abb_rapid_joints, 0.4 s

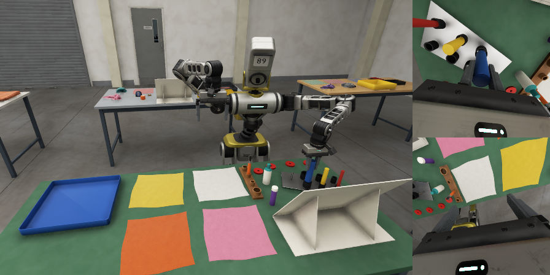R joints -17 137 36 93 -45 97 -152, 389 -299 379, 0 0 -100, 0 -100 0, 110. L joints 106 43 -110 102 100 -79 58, 447 187 128, 0 0 -100, 2 -100 0, 29. Torso joints 426. Base. Camera 1303 -429 738, -89 10 -44, 11 99 1
T_ROB_R: MoveAbsJ [-16.9,136.6,36.0,92.7,-45.1,96.8,-152.4], vmax, fine, tool0;
T_ROB_R: g_MoveTo 110.0;
T_ROB_L: MoveAbsJ [106.2,43.0,-109.8,102.2,99.9,-79.3,57.6], vmax, fine, tool0;
T_ROB_L: g_MoveTo 29.3;
Set_torso [425.8];
Set_base [0.0,0.0,0.0];

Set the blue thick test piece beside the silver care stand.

T_ROB_R: MoveAbsJ [-16.9,136.5,36.0,92.8,-45.1,96.7,-152.4], vmax, fine, tool0;
T_ROB_L: MoveAbsJ [105.8,42.7,-111.1,102.2,99.3,-77.7,57.8], vmax, fine, tool0;
T_ROB_L: g_MoveTo 19.3;
